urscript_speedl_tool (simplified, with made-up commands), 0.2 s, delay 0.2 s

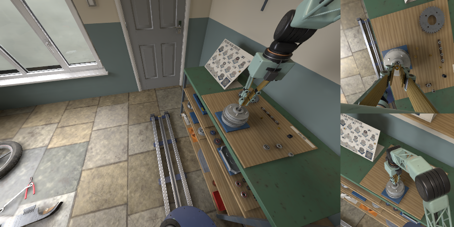R 419 446 462, 0 100 0, 98 0 -18, 18. Camera 647, 0 77 64, 100 0 0

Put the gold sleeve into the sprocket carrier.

speedl(in_tool([-0.001, 0.000, 0.039, 0.00, 0.00, 0.00]), a=5)
rq_move(241)
